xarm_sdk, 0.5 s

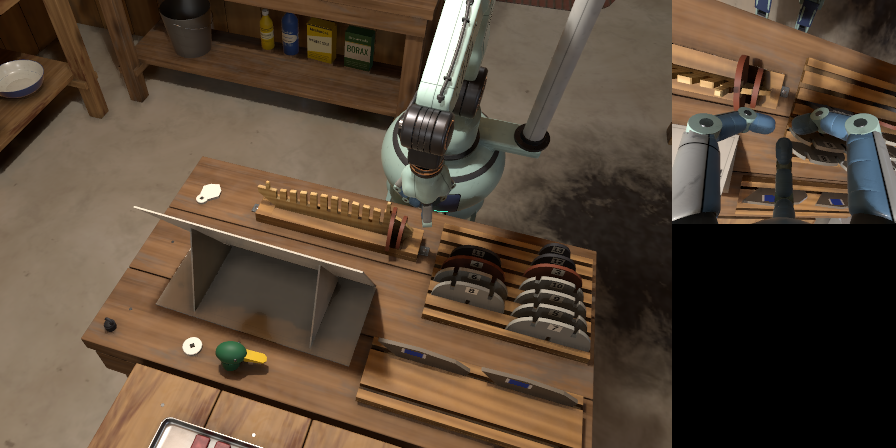R 300 0 1017, -20 8 -98, 26 97 3, 20, tips 0 -18 132, 15 9 132, -15 9 132. Base. Camera 1077 29 1882, -61 -17 -77, -29 96 2
arm.set_servo_cartesian([300.3, -0.2, 1016.9, 178.3, -12.4, 165.3])
arm.set_gripper_position(118)
arm.move_thumb(0.0, -18.5, 132.3)
arm.move_index(15.2, 8.8, 132.5)
arm.move_middle(-15.1, 8.9, 132.3)
base.move(0.0, 0.0, 0.0)

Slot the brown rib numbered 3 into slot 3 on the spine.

arm.set_servo_cartesian([301.2, 117.1, 1014.4, 174.8, -15.5, 129.7])
arm.move_thumb(0.0, -18.6, 132.3)
arm.move_index(15.1, 8.9, 132.6)
arm.move_middle(-14.8, 8.9, 132.5)
